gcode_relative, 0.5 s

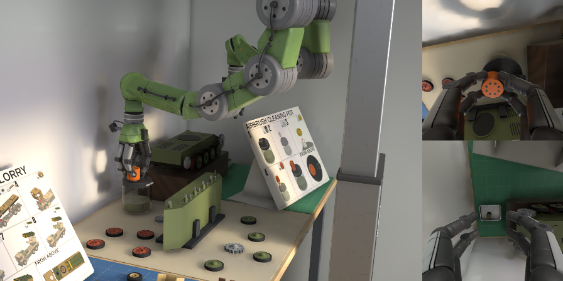R 394 -522 225, 0 0 -100, 6 100 0, 50, tips 18 -33 147, 18 33 147, -18 33 146, -18 -33 147. L 546 46 131, 0 1 -100, -26 -97 -1, 16, tips 19 16 145, 18 -16 145, -18 -18 145, -18 18 145. Base. Camera -173 1569 639, 29 -93 -24, -95 -31 4

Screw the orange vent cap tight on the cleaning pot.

T1 G91 G1 X0.0 Y0.0 Z0.0 A0.0 B0.0 C0.0 S50.0
T2 G91 G1 X-0.2 Y0.2 Z1.0 A0.0 B-0.1 C-32.6 S21.4
T2 M100 (thumb) 1.0 12.6 4.0
T2 M100 (index) 0.0 -17.3 5.9
T2 M100 (middle) 0.0 -19.2 6.5
T2 M100 (ring) 0.0 20.1 6.4
